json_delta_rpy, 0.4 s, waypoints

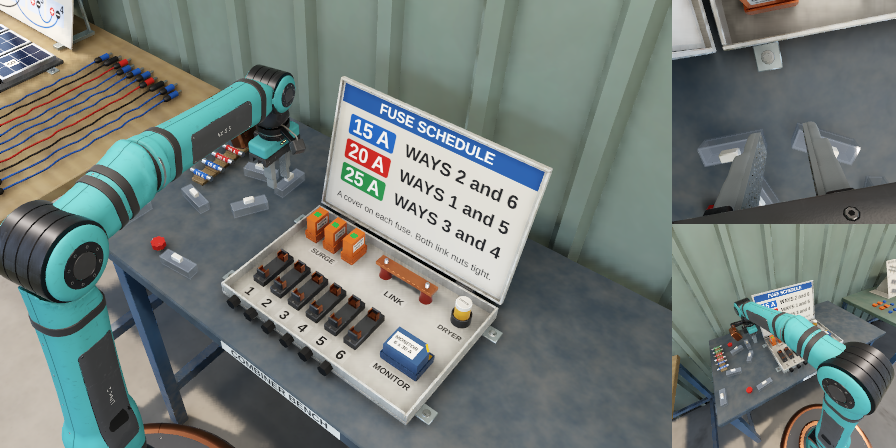R 657 -86 95, 0 -1 -100, -96 29 0, 32. Camera -330 -598 1032, 67 26 -70, 35 -94 -1

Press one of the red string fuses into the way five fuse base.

{"arm": {"position": {"x": 80.2, "y": 151.3, "z": -1.7}, "rotation": {"roll": 0.6, "pitch": -0.1, "yaw": 1.4}}}
